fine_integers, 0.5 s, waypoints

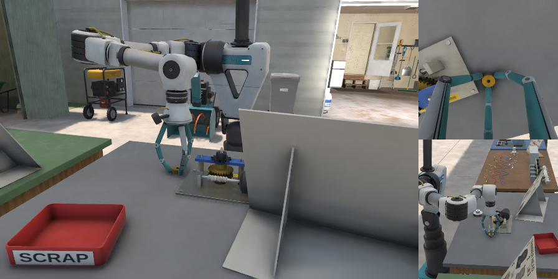R 438 -68 14, 0 0 -100, -68 -74 0, 33, tips 0 -23 199, 21 11 200, -19 11 199. Base. Camera 1068 274 340, -89 -34 -31, -37 93 3
43846,-6771,1366,-29240,11419,3,3301,0,-2262,19902,2078,1125,19961,-1934,1144,19920,0,0,0

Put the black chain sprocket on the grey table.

43910,-6661,4136,-28977,12046,24,4069,0,-2621,19906,2264,1282,19965,-2260,1271,19925,-4,-4,1
